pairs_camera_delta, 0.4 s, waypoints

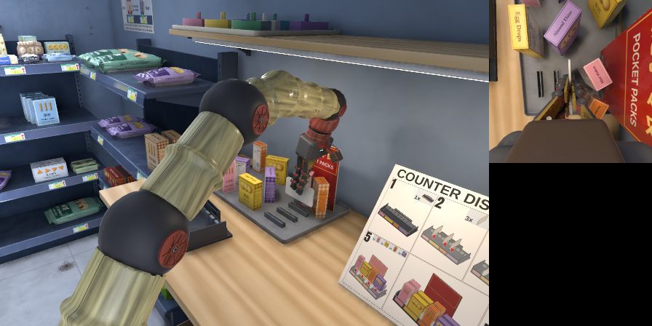R 166 70 1044, -19 79 58, 80 -22 57, 3. Base. Camera 565, 2 -92 -39

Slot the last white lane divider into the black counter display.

position x=-62 y=-20 z=-45 rotation rx=+0.5 ry=+14.0 rz=+6.0 grip=-3 | base forward=+0 left=-1 turn_left=+0.0
